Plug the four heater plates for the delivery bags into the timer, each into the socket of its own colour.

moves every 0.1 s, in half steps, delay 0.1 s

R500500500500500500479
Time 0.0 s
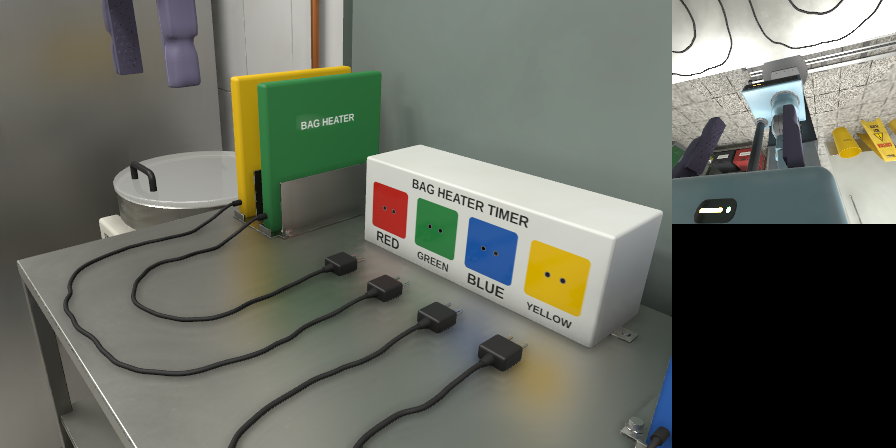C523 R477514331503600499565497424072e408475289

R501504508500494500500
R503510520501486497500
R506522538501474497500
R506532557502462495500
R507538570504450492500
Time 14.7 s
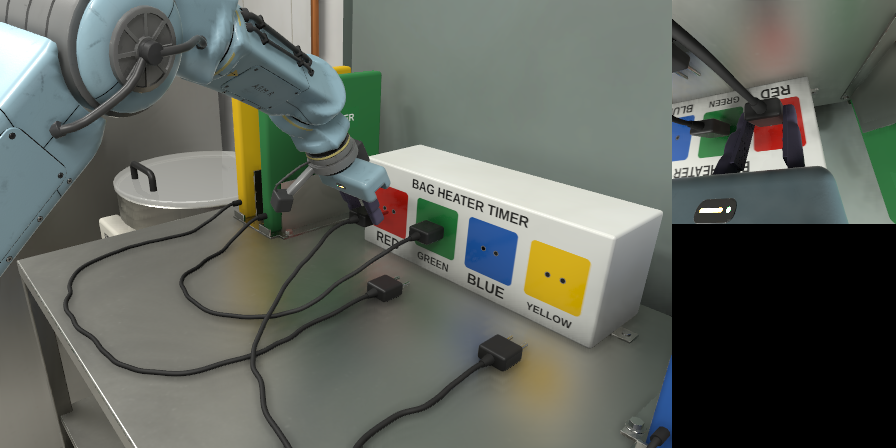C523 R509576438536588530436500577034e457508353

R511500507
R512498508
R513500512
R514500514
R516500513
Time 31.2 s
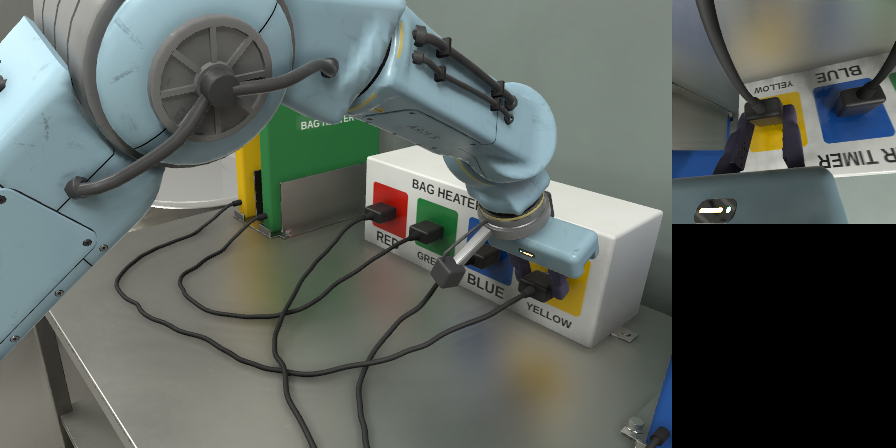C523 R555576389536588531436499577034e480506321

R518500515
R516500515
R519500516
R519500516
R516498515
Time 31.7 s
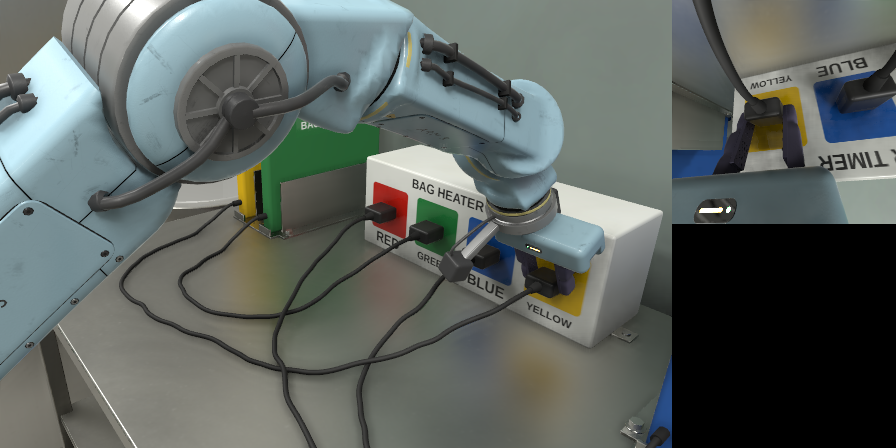C523 R557576390536589529437500578034e482509323

hold
R512498508
R506498504
R501498502
R497498499
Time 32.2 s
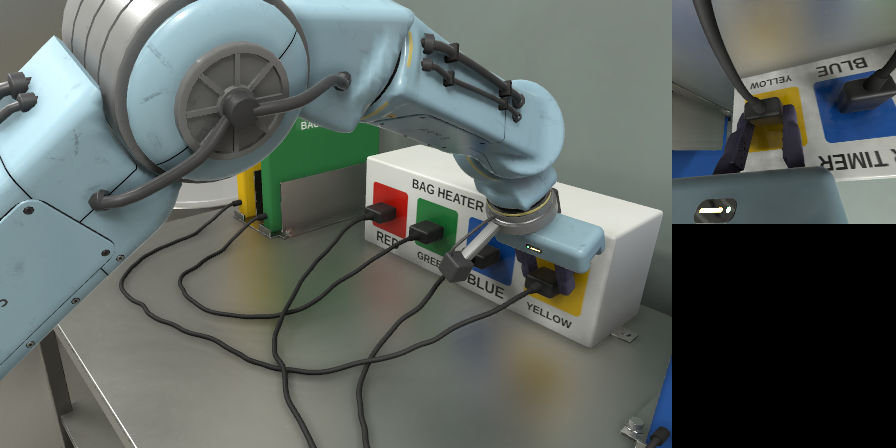C523 R557576390536588530437500578034e481509323

R497498497
R497498497500498500500
hold
hold
R496498500500500500517
hold
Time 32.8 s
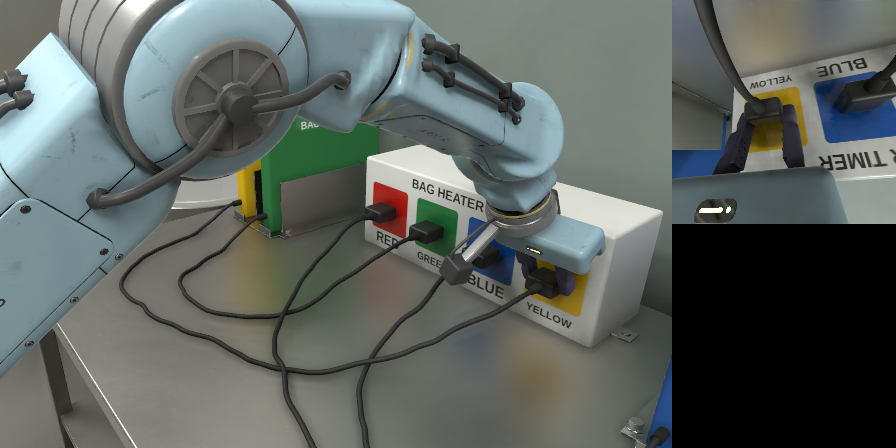C523 R557576390537588531436500577034e481508322

R494498502
R495500504
R492492501
R492480495
R484462487
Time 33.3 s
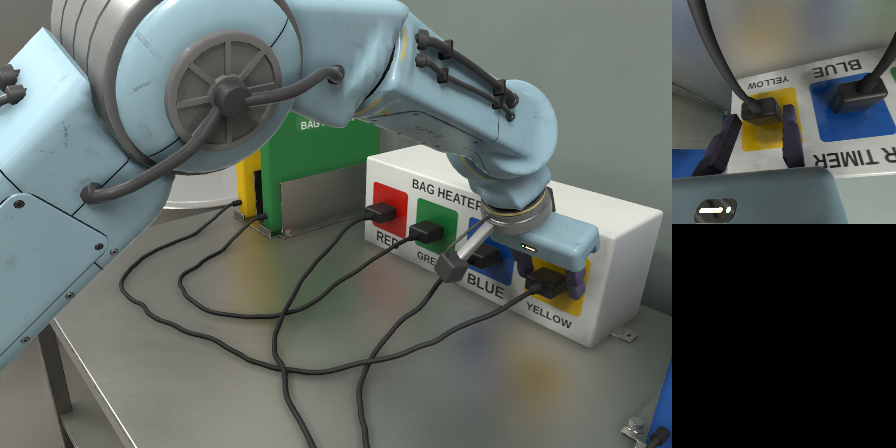C523 R556575391537588531436500577051e480507322

R475448479500500500521
R465440468
R456440463
R450440457
R447440456
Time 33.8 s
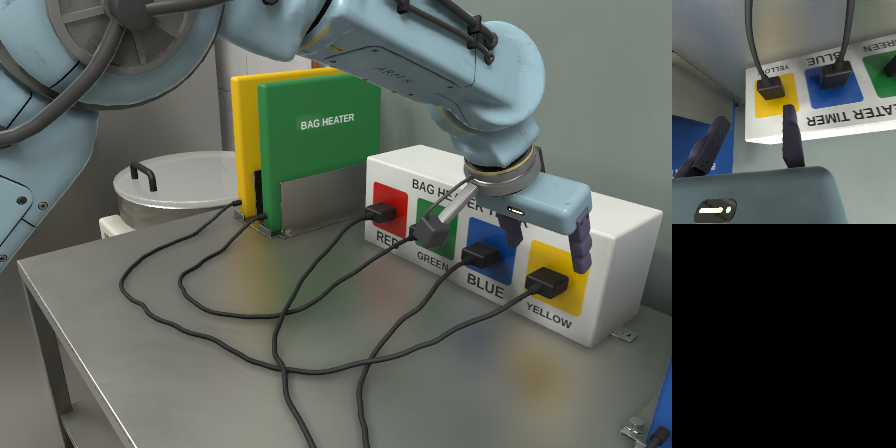C523 R548561384537588531436500577072e471497316

R452446458501500502500
R459454464
R469468475
R482480485
R493492494
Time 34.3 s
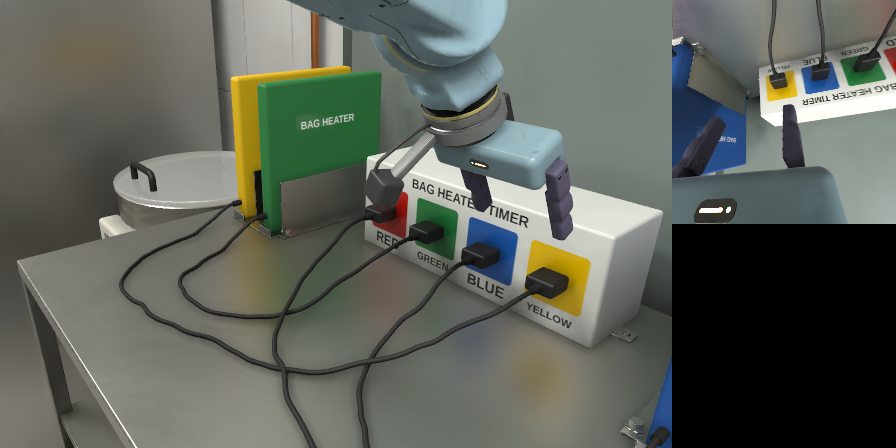C523 R535548374537588531436500577072e457486307

hold
hold
hold
hold
R500500500
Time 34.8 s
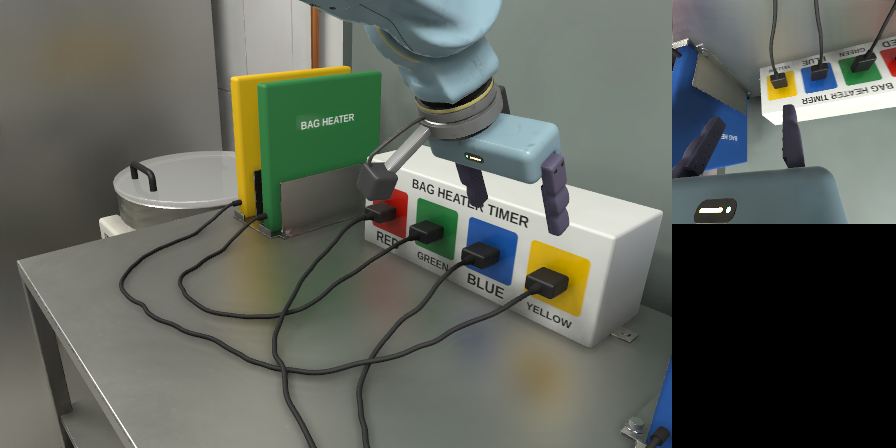C523 R535547373536588531436500577072e456486306

hold
hold
hold
hold
hold
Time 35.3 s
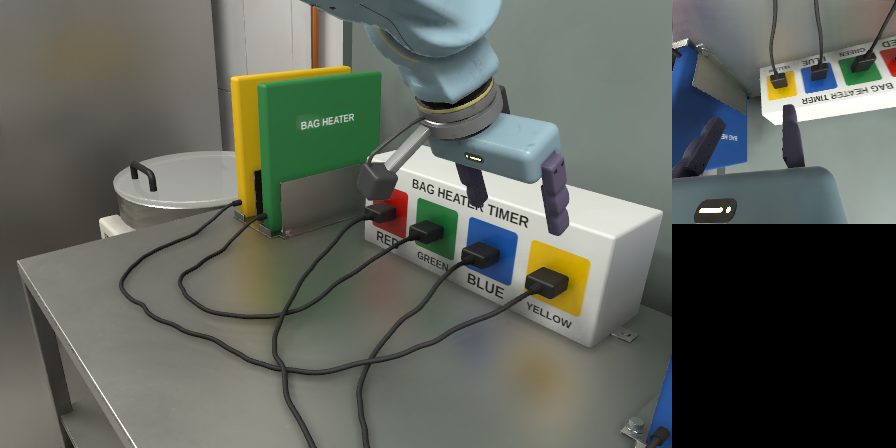C523 R535547373536588531436500577072e456486306

done
